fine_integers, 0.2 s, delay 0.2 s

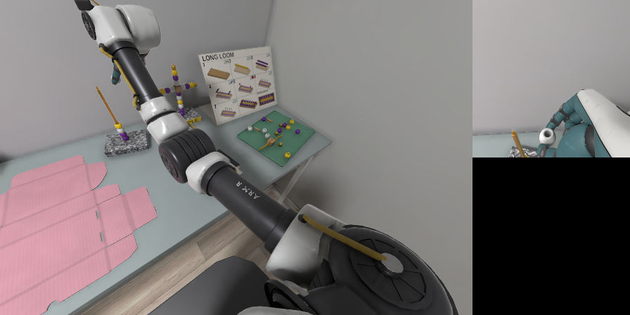R 774 -60 286, 19 55 -81, 94 -33 0, 10, tips 16 29 124, 16 63 125, 7 45 64, -10 43 57, -22 42 51. Base. Head -35 41. Camera 135 -50 534, 50 -44 -75, -57 -81 9
77389,-6027,28568,-21970,-15508,-7075,1000,1592,2901,12397,1550,6330,12537,679,4472,6365,-978,4287,5698,-2204,4153,5138,0,0,0,-6195,7213

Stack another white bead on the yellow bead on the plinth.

78985,-2693,28692,-21168,-16352,-6876,0,1572,3528,12272,1640,5621,12345,681,4458,6482,-978,4236,5691,-2104,4103,5272,-3,-13,1,-6211,7217
